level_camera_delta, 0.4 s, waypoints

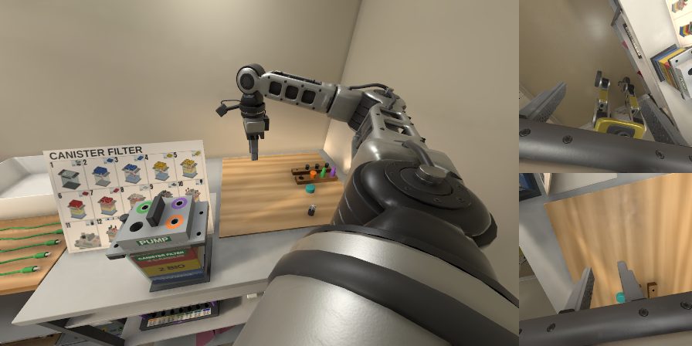R -19 287 474, 0 100 0, -17 0 99, 36. L -365 88 -42, 0 100 0, 59 0 81, 110. Base. Head -54 38. Camera 505, 0 61 79, 100 0 0

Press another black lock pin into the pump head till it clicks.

R607548578500500500500 L500500500 B500500500 E500500
